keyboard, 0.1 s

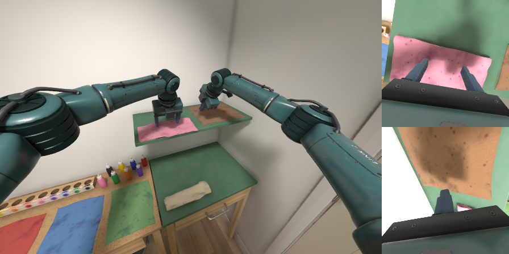R 57 248 622, -28 80 53, 30 60 -74, 0. L -105 268 507, -15 91 38, 93 0 37, 80. Base. Head -12 30. Camera 1460, 0 50 87, 100 0 0

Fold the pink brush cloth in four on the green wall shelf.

L> a1 f2 w1
